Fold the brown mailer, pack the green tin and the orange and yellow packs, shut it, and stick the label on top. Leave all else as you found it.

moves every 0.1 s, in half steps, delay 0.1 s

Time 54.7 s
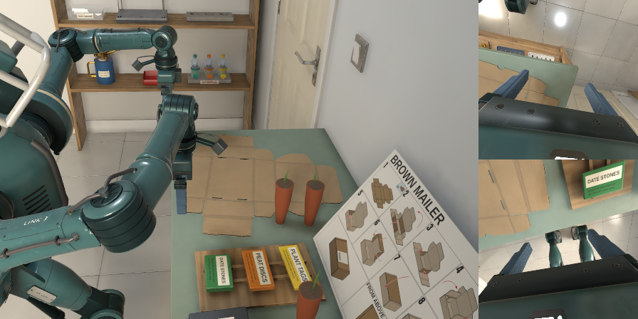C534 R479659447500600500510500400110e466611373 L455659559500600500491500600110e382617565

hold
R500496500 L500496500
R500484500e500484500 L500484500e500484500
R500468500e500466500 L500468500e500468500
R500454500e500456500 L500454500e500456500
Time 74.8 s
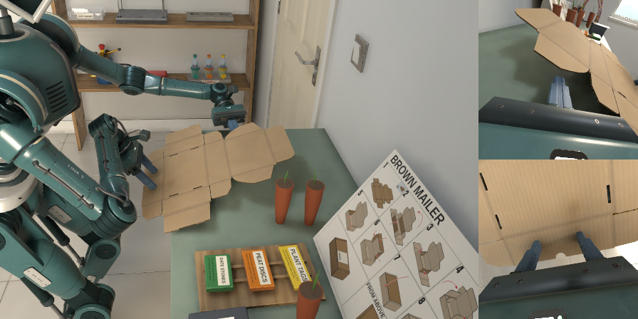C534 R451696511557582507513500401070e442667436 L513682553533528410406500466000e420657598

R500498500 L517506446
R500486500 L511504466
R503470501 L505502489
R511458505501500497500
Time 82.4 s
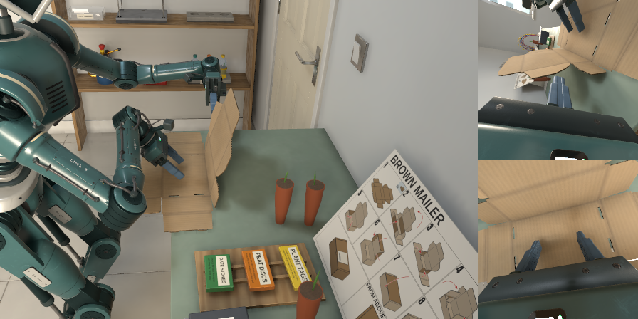C534 R471686513564577509514500401070e448659435 L492662561511530405497595530000e412656607

R495484496
hold
hold
hold
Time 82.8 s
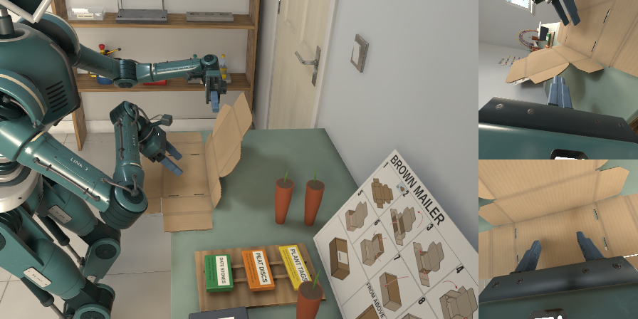C534 R470683512564577508513500401070e449658435 L493662562513531406496595531000e411655608

hold
hold
hold
L499502498
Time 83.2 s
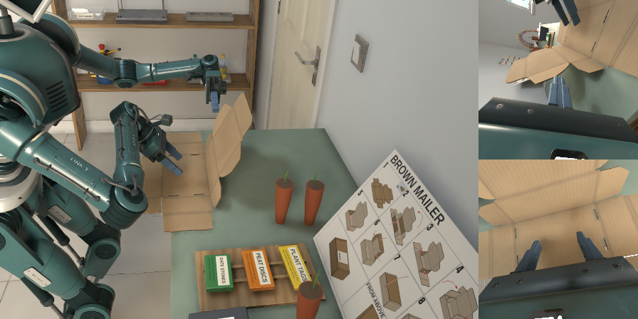C534 R470683512564577508513500401070e449658435 L493662562513531406496595531000e411655608

hold
hold
hold
R507502493499500510494 L460502486488484522500
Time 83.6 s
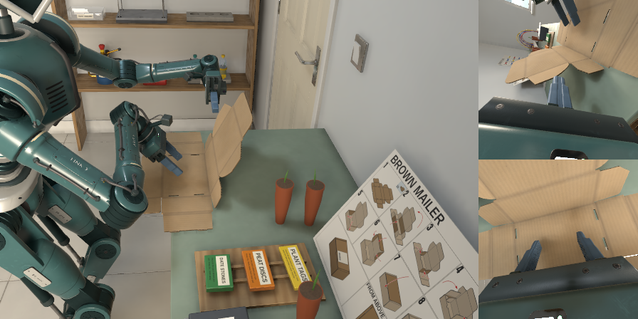C534 R470683512564577508513500401070e449658435 L493662562513531406496595531000e411655608

R516504484499500520500 L416502472477468544500
R520504480497498524500 L390502465472460555500
R521504481497498524500 L390500465470460556500
R524504479497500524500 L391506462469460559500e354484544
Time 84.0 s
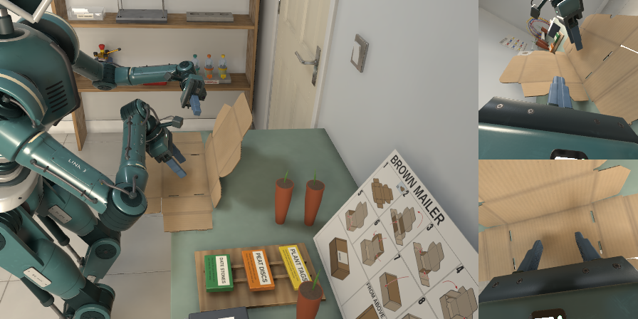C534 R473684509553585507514500401064e449657432 L476663556526522406462592511000e391661615

R522504478497500524500 L397508460468462557500
R520502480498498526500 L402514454466464554500
R520502480497498524500 L410522447465466552500
R519506482497500521500 L419532439464466550500
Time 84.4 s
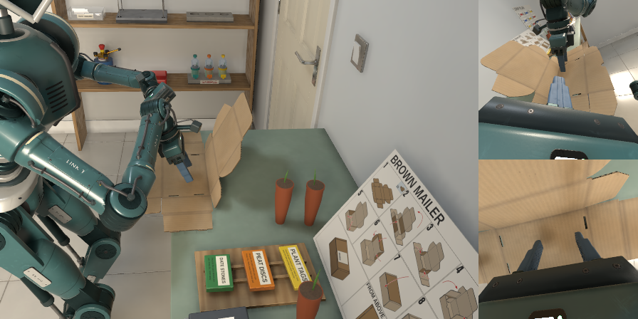C534 R478685505536593506515500401064e450655430 L455666546545515412430567476000e362656622

R516510484498500518500 L428540435462468547500
R511516491498500511500 L435548431459468544500
R505522497 L442552428461470543500
R500524500 L450558432465474538500
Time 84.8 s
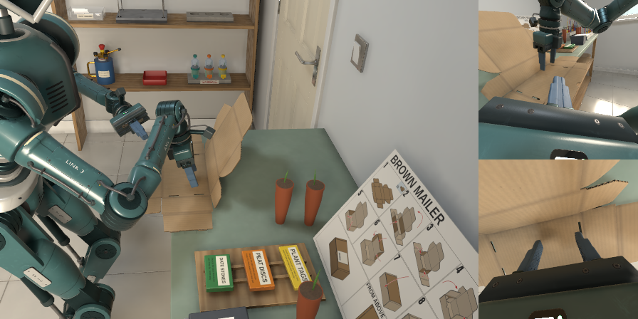C534 R481687502526597504515500401064e450654429 L440675532561509421423529443000e346656617

R500522500500500500500 L463562445471480529500
R500520500 L480572463478486517500
R500516500e499500496 L497576481486492507500
R500510500 L514566488494494502500
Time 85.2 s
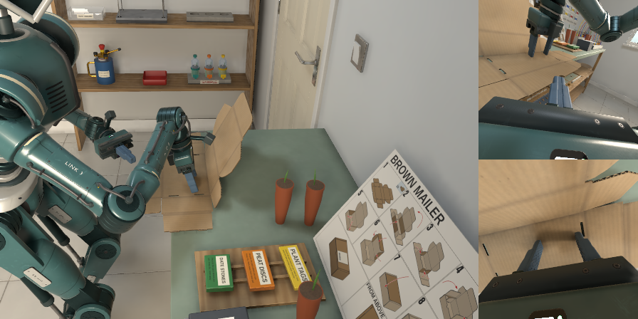C534 R481691502526597504515500401064e449656429 L434689521570505429429502430000e332667598

L527550487498494501500
R499510498 L541526485498492501500
L549510484500492500500
L536502488
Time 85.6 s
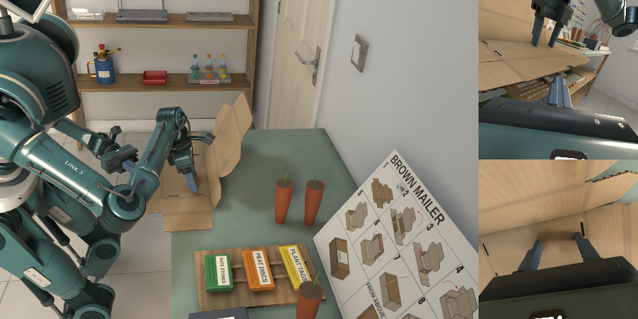C534 R481691502526596504515500401064e449655428 L441697518574503433433500426000e332674585

L514500496501498502500
hold
hold
hold
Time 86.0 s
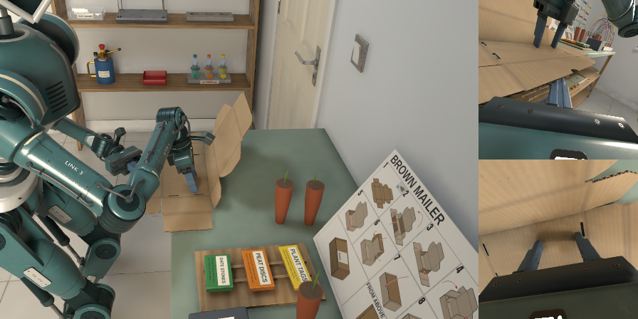C534 R481691502526596504515500401064e449655428 L444697517575504434434500425000e336677585

L497482499
L495464496501500502500
L497454495502500503500
L502452496503500505500
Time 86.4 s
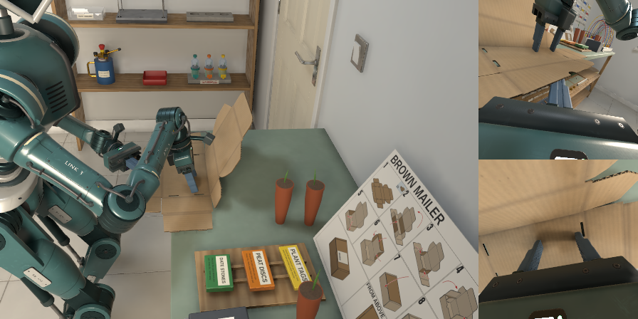C534 R481691502526596504515500401064e449655428 L443693517575505434434500425000e337675589

L508454497507500507500
L516456499508500509500e619456603
L524462501509502511500
L532468501511502512500
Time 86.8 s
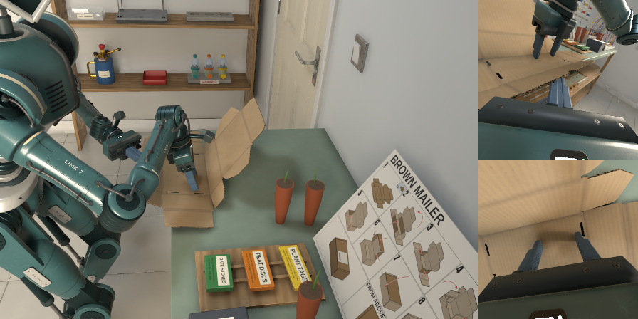C534 R481690502527596504515500401064e450654428 L444684517575514435434500425000e355668610

L537476502514504514500
L539480501514506514500e606452533
L535486498512506511500e589456522
L529490497507506507500e572460515
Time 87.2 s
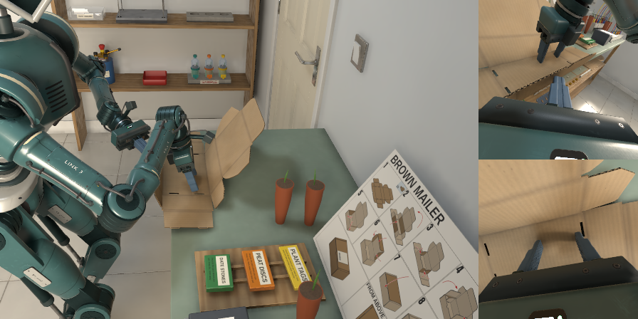C534 R481690502527596504515500401064e450654428 L451679518571528435433500426000e378658620

L526492495506508506500e575450512
L527492497507506507500e587432512
L526494495507506507500e592420504
L528498498507506507500e592408497
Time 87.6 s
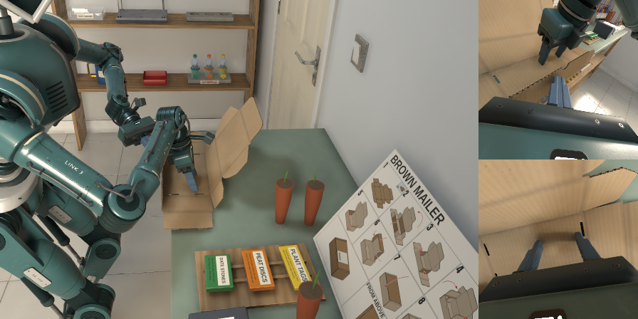C534 R481691502527596504514500401064e450655428 L455678517566537435430499429000e394647624

L526498495507508507500e589402489
L527500497509508506500e582402479
L530502495512510507500e585392462
Re498504501 L536508496515512512500e587376447
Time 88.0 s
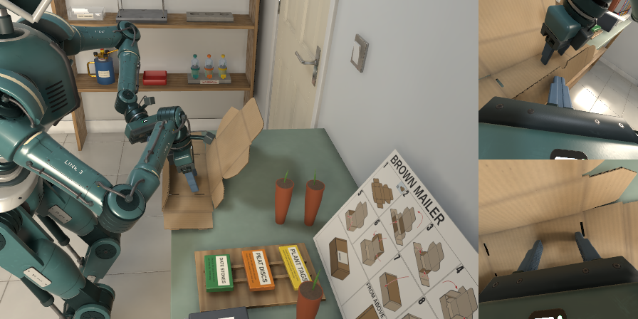C534 R481691502527596504514500401064e449655428 L459679518560545434427499432000e411627623

L538514499518512512500e576380437
L532516501517510511500e556408439
L526518499514508510500e539436450
L522518500513506508500e529456457
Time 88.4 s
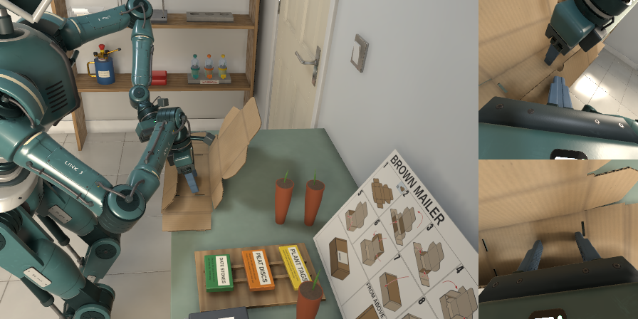C534 R481691502527596504514500401064e449655428 L465682518551558436422500438000e426604612

L520520501512506507500e526462459
L520524501512506507500e527466453
R497504499 L517524501510504508500
R497490499 L514522500
